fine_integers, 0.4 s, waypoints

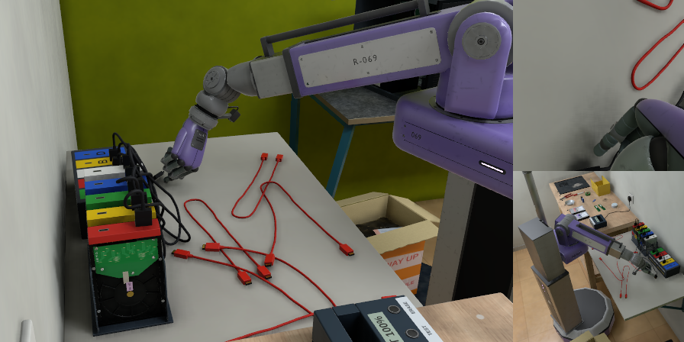R 382 -524 34, 40 -69 -60, 37 72 -59, 12, tips 15 28 122, 15 73 123, 7 37 87, -8 32 78, -18 32 70. Base. Camera 912 567 604, -52 -74 -43, -82 57 2
38218,-52436,3410,2642,23966,-9770,1215,1511,2786,12216,1526,7336,12320,652,3666,8658,-842,3162,7816,-1791,3208,6984,0,0,0

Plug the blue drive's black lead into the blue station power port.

36740,-51408,4210,2646,23972,-9770,956,1516,2716,12215,1524,6789,12322,650,3672,8673,-849,3130,7757,-1770,3208,7045,58,-54,-1
